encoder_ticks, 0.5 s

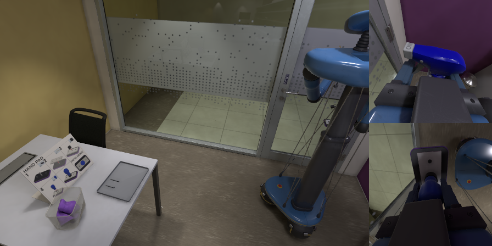R joints 6 -26 131 0 -91 84, 325 -242 205, 25 -2 -97, -97 -1 -25, 46. L joints -43 35 89 51 -79 -45, 430 -340 492, -16 -90 -41, -98 17 0, 65. Torso joints 801. Base. Camera -1487 929 1281, 82 10 -56, 12 -99 0
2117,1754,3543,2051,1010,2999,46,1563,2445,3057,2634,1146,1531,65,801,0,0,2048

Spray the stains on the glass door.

2117,1753,3544,2051,1010,2999,36,1552,2457,3044,2625,1153,1538,62,802,0,0,2048
